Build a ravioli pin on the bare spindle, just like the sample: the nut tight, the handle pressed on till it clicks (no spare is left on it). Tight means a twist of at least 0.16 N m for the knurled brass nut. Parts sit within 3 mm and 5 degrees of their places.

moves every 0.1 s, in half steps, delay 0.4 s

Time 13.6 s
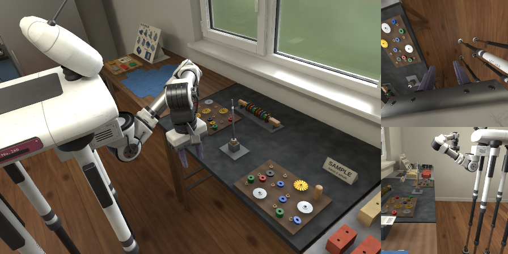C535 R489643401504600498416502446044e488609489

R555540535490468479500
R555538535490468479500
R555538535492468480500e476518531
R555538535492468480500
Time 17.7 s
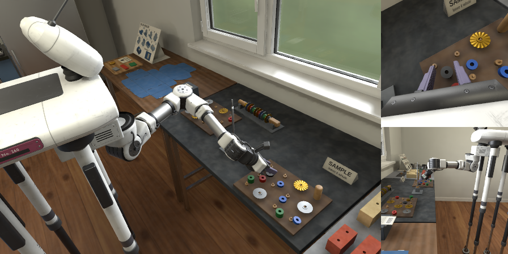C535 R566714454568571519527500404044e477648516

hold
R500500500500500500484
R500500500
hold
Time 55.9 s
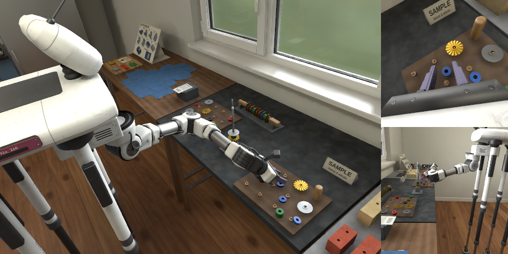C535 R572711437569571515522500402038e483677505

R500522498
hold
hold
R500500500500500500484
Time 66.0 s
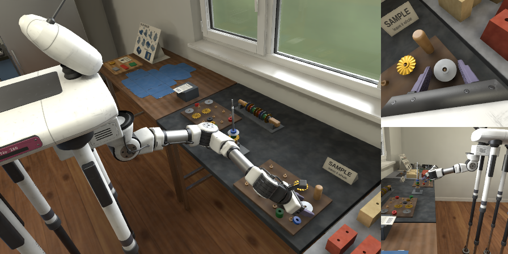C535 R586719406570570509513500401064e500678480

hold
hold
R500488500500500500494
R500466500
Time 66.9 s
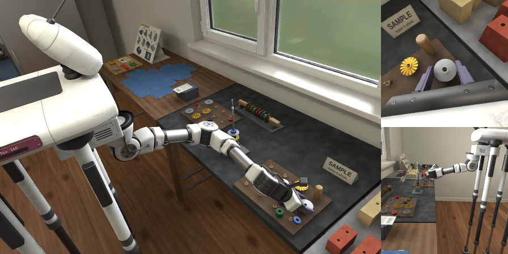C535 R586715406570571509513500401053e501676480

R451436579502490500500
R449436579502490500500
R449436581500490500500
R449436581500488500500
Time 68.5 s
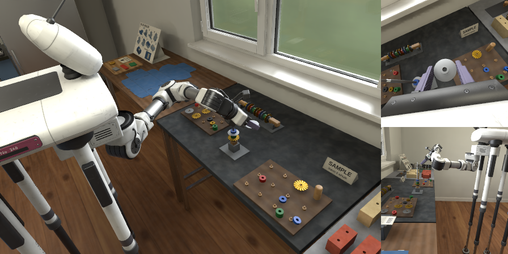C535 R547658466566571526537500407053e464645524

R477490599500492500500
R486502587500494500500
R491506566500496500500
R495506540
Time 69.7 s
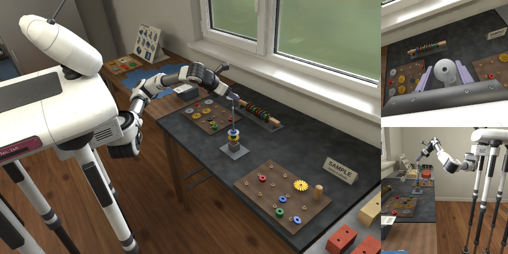C535 R534647502563571533546500411053e432644534

R500554500
R500562500
R500576500
R500588498
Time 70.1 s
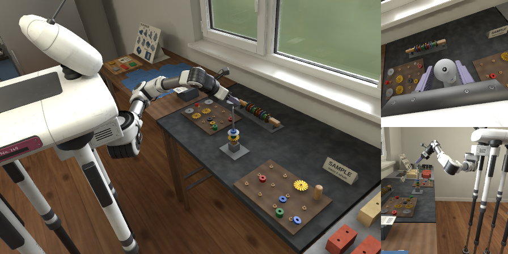C535 R534653502563571533546500411053e431647534

R500594500
R498594500
R498584500
R500568498
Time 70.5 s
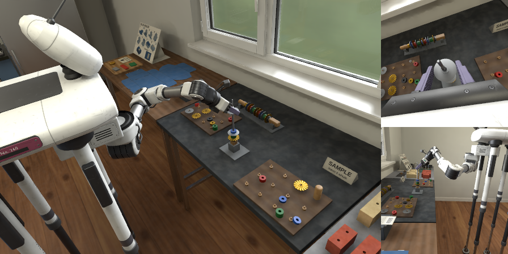C535 R534668502563571533546500411053e429654534

R500546498
R500528498
R498514500
hold
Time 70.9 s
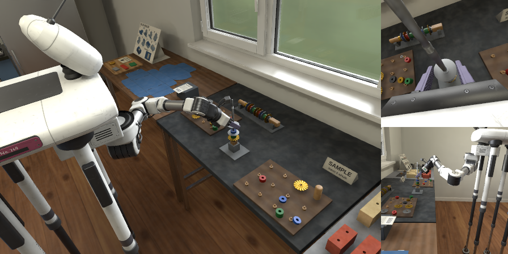C535 R534687502563571533546500411053e425666533

hold
hold
R500500500500500500514
R500500500500500500509
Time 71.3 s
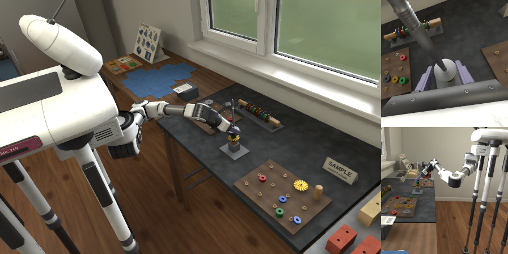C535 R534692502563571533546500411053e424670532

hold
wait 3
R491494496
R473486485
R449480490500498500476
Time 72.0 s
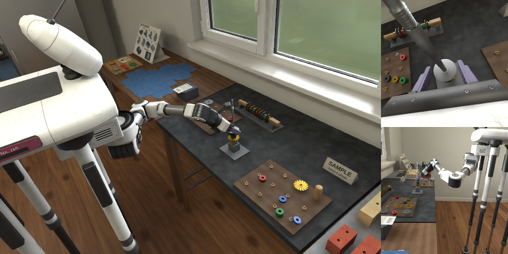C535 R534692502563571533546500411062e423670532

R426476508
R421480539500496500500
R432490571500494500500
R450496593500492500500
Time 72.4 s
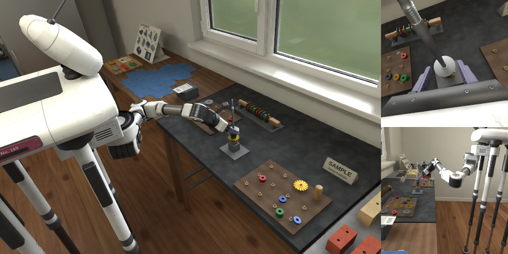C535 R530690500563571533546500411055e422669532

R462498604500492502500
R484496605500492502500
R513492604500492500500
R539488599500494500500
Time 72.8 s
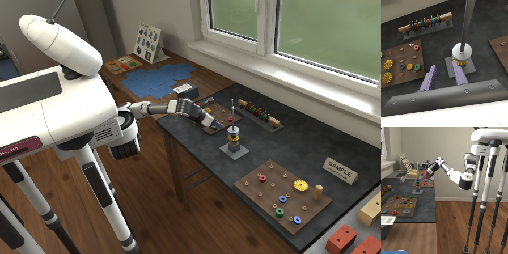C535 R516687511562570535550500413038e404669530

R557484593500496500500
R566484587500496500500
R571484584502494500500
R569490584502494500500
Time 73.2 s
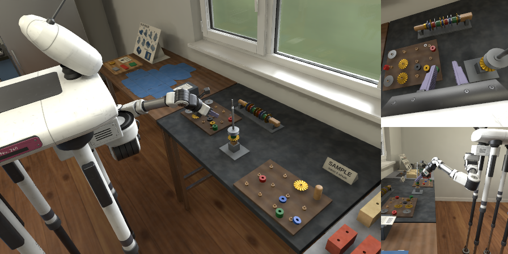C535 R515686532559571538554500416038e393669527

R567502581500494498500
R555532566500496498500
R534572539
R515598516
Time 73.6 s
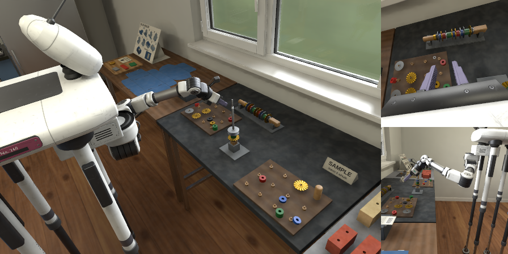C535 R528682551558571540557500418038e405665531

R505604503500498498500
R500588498e494542488
R500566498
R500540500
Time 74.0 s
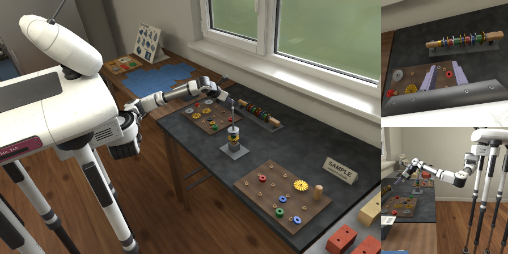C535 R538692563557571541559500419038e415667532

hold
hold
hold
hold
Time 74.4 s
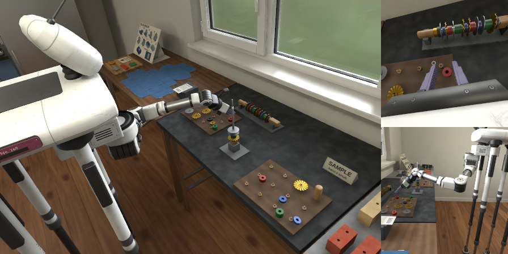C535 R538709563557571542560500420038e414676530

R502514500
R504526501
R504534501
R502532500
R500530500
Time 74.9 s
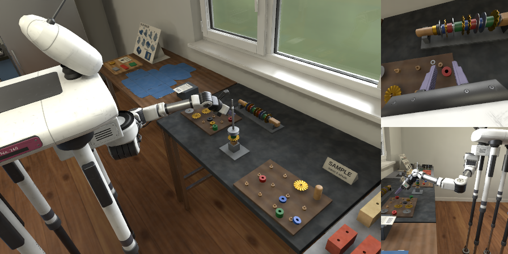C535 R538710563557571542560500420038e414678530

R500524500
R500514500
hold
hold
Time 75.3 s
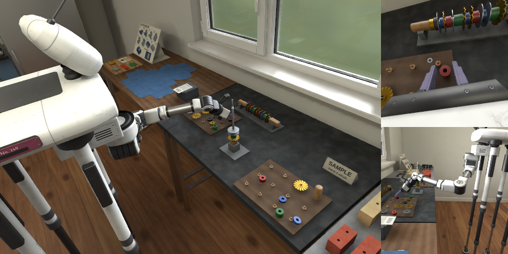C535 R539717563557571542560500420038e415681529

R500500500500500502484
hold
hold
hold
hold
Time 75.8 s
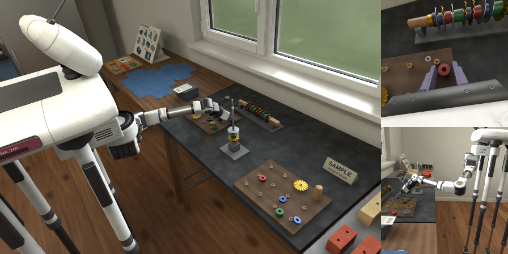C535 R538719563557571542560500420038e415683528

hold
R500496500
R500476500500500500495
R499450498
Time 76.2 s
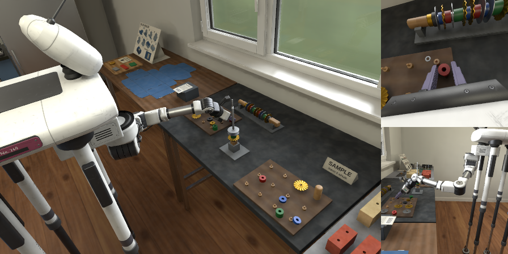C535 R539719563556571542560500420026e415682528

R495422485
R491408469500502500500
R486404452500504500500
R483410439500506500500
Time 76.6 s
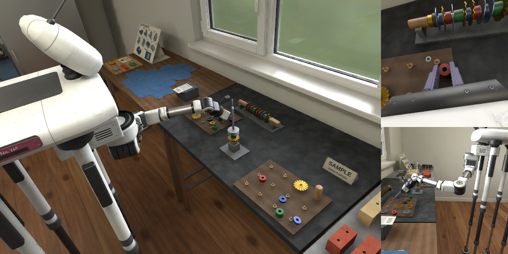C535 R538717563556571542560500420026e415681528

R481414430500506500500
R482414428500506500500e492452508
R481414430500504500500
R481414430500506500500
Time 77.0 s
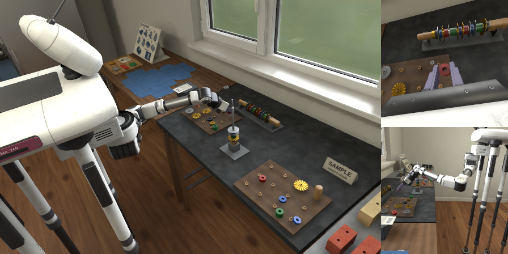C535 R537699557557571541559500419026e413673531

R482414428
R482412428500506502500
R482414428500506502500
R481414430500506500500
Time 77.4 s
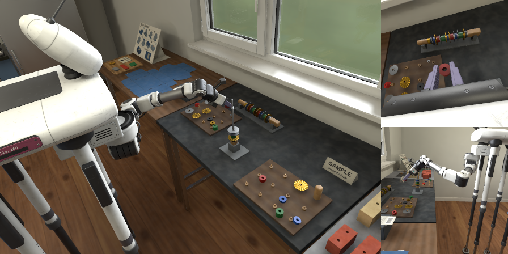C535 R533681542559570540556500417026e411664532

R486414427498506500500
R493420424498508500500
R514440421500506500500
R534464422500504500500
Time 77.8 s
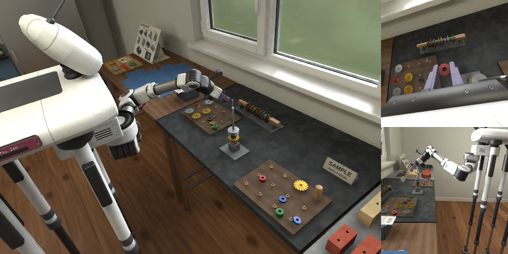C535 R528663527560571537552501415026e413653534

R541486438
R536500461500502500500
R521504482
hold
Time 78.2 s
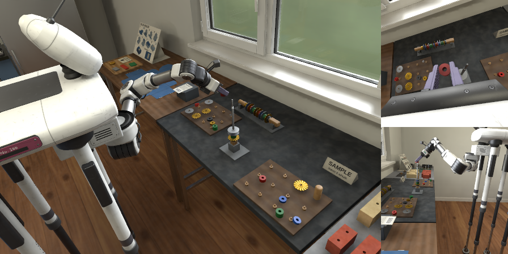C535 R527647512562571534548500412026e419642534

hold
hold
hold
R500512500
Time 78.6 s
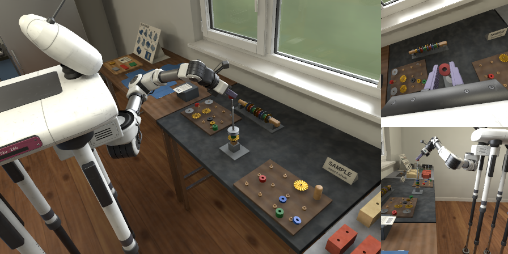C535 R534645502562571533547501412026e430637533

R500526500
R500538500
R500546500
R500554500
R500560500
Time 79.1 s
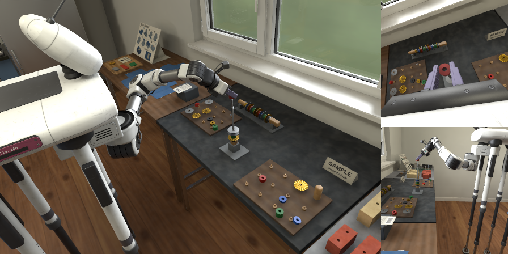C535 R534646502562571533547500412026e429637533

R500572500
R500584500
R500592500
R500592498
